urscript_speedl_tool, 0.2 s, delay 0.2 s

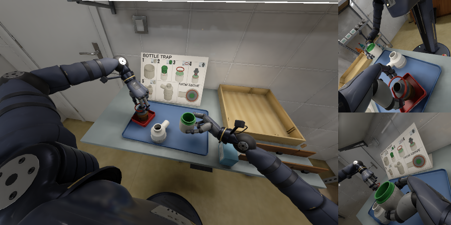R 86 412 309, -97 24 4, 4 0 100, 61, tips 15 8 125, 24 83 125, 6 84 125, -10 42 56, -22 42 50. L -155 425 437, 0 100 0, -76 0 65, 63, tips 15 -7 125, 24 -84 125, 6 -85 125, -10 -41 60, -22 -40 54. Camera 534, 0 74 68, 100 0 0

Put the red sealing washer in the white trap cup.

speedl(in_tool([0.000, 0.000, 0.000, 0.00, 0.00, 0.00]), a=5) # right
rq_move(133) # right
set_thumb([0.000, 0.000, 0.000]) # right
set_index([0.000, 0.000, 0.000]) # right
set_middle([0.000, 0.000, 0.000]) # right
set_ring([0.000, 0.000, 0.000]) # right
set_little([0.000, 0.000, 0.000]) # right
speedl(in_tool([-0.027, -0.125, -0.128, 0.00, 0.00, 0.00]), a=5) # left
rq_move(128) # left
set_thumb([0.000, 0.000, 0.000]) # left
set_index([0.000, 0.000, 0.000]) # left
set_middle([0.000, 0.000, 0.000]) # left
set_ring([0.000, 0.000, 0.000]) # left
set_little([0.000, 0.000, 0.000]) # left
